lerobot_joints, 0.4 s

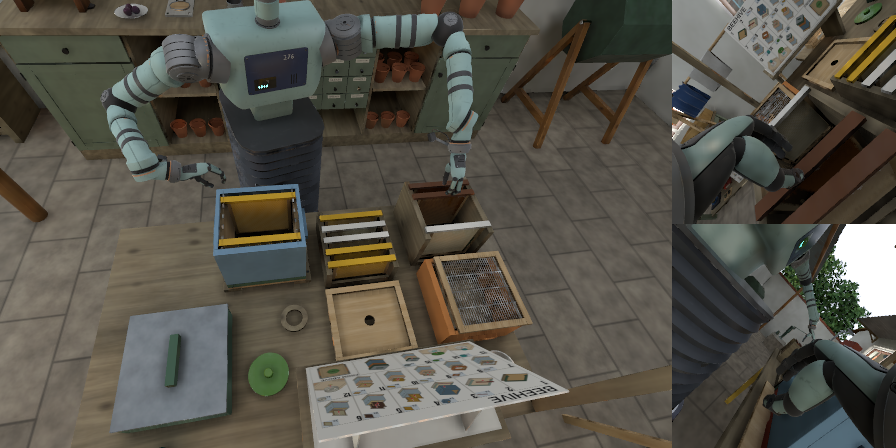R joints -28 48 13 126 138 -84 -57, 223 -261 168, 8 47 -88, 15 87 48, 30, tips 12 17 105, 18 60 105, 4 60 106. L joints 88 88 -104 95 101 -28 19, 538 401 219, 0 -1 -100, -97 26 0, 26, tips 13 -20 104, 18 -59 105, 3 -59 105. Torso joints 247. Base. Camera 995 -264 985, -49 29 -82, 41 91 8
{"right_j1.pos": -28.0, "right_j2.pos": 48.2, "right_j3.pos": 13.0, "right_j4.pos": 126.4, "right_j5.pos": 137.9, "right_j6.pos": -84.1, "right_j7.pos": -57.0, "right_grip.pos": 38, "right_thumb_x.pos": 12.5, "right_thumb_y.pos": 17.5, "right_thumb_z.pos": 104.6, "right_index_x.pos": 17.8, "right_index_y.pos": 60.2, "right_index_z.pos": 105.3, "right_middle_x.pos": 3.7, "right_middle_y.pos": 60.5, "right_middle_z.pos": 105.5, "left_j1.pos": 87.6, "left_j2.pos": 87.9, "left_j3.pos": -104.2, "left_j4.pos": 95.3, "left_j5.pos": 101.3, "left_j6.pos": -27.9, "left_j7.pos": 18.8, "left_grip.pos": 33, "left_thumb_x.pos": 12.8, "left_thumb_y.pos": -19.9, "left_thumb_z.pos": 104.4, "left_index_x.pos": 17.7, "left_index_y.pos": -58.7, "left_index_z.pos": 105.5, "left_middle_x.pos": 3.4, "left_middle_y.pos": -59.1, "left_middle_z.pos": 105.2, "t1.pos": 247.1, "forward.pos": 0.0, "left.pos": 0.0, "turn_left.pos": 0.0}

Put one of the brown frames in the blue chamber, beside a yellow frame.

{"right_j1.pos": -28.0, "right_j2.pos": 48.2, "right_j3.pos": 12.9, "right_j4.pos": 126.4, "right_j5.pos": 137.9, "right_j6.pos": -84.1, "right_j7.pos": -57.0, "right_grip.pos": 38, "right_thumb_x.pos": 12.6, "right_thumb_y.pos": 17.5, "right_thumb_z.pos": 104.7, "right_index_x.pos": 17.0, "right_index_y.pos": 60.4, "right_index_z.pos": 105.4, "right_middle_x.pos": 3.7, "right_middle_y.pos": 60.9, "right_middle_z.pos": 105.8, "left_j1.pos": 86.8, "left_j2.pos": 87.4, "left_j3.pos": -104.1, "left_j4.pos": 94.7, "left_j5.pos": 100.9, "left_j6.pos": -27.1, "left_j7.pos": 18.2, "left_grip.pos": 33, "left_thumb_x.pos": 13.0, "left_thumb_y.pos": -20.0, "left_thumb_z.pos": 104.4, "left_index_x.pos": 17.8, "left_index_y.pos": -58.6, "left_index_z.pos": 105.4, "left_middle_x.pos": 3.4, "left_middle_y.pos": -59.3, "left_middle_z.pos": 105.4, "t1.pos": 247.1, "forward.pos": 0.1, "left.pos": 0.1, "turn_left.pos": 0.0}
